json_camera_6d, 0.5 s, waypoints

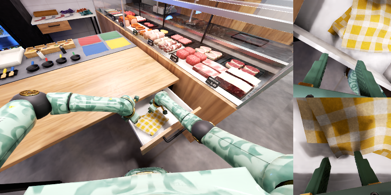R 39 96 786, -27 45 85, -59 62 -51, 42. L -87 133 615, 5 47 88, 76 55 -33, 48. Base. Head -4 52. Camera 1351, 0 -62 -78
{"right": {"position": [0.039, 0.096, 0.786], "rotation": [0.759, 0.643, -0.100, -0.593, 0.619, -0.515], "gripper": 0.042}, "left": {"position": [-0.087, 0.133, 0.615], "rotation": [0.643, -0.690, 0.333, 0.764, 0.552, -0.334], "gripper": 0.048}, "base": [0.000, 0.000, 0.000], "head": [-0.071, 0.901]}

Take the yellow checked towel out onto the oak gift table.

{"right": {"position": [0.035, 0.104, 0.800], "rotation": [0.754, 0.649, -0.104, -0.600, 0.615, -0.512], "gripper": 0.042}, "left": {"position": [-0.087, 0.133, 0.615], "rotation": [0.643, -0.690, 0.333, 0.764, 0.552, -0.334], "gripper": 0.049}, "base": [0.000, 0.000, 0.000], "head": [-0.071, 0.901]}
